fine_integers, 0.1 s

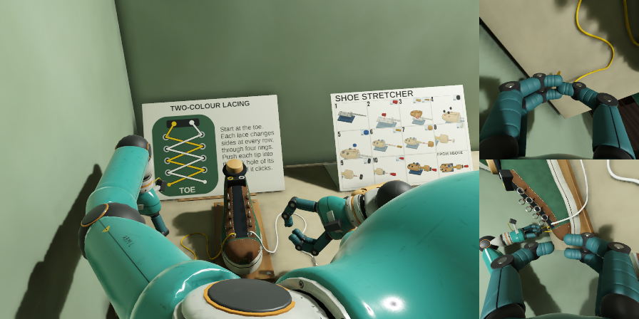R 425 -82 112, 69 52 -50, -45 -24 -86, 13, tips 0 -15 130, 12 14 130, -12 14 130. L 633 170 52, 0 1 -100, -85 -53 0, 0, tips 0 5 130, 12 -3 129, -12 -2 131. Base. Camera -125 320 613, 79 -42 -44, -49 -87 -5
42480,-8161,11232,-18742,10284,-5101,1256,0,-1540,12962,1152,1426,13031,-1151,1426,13031,63278,16987,5206,-27390,15273,73,0,0,512,12977,1151,-340,12938,-1151,-217,13126,0,0,0

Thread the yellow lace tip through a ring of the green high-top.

42484,-8173,11217,-18743,10287,-5101,1279,0,-1519,12955,1151,1440,13005,-1152,1440,13005,62253,18024,4406,-29305,11187,85,0,0,29,12587,1151,-195,12857,-1152,347,12824,-10,25,1
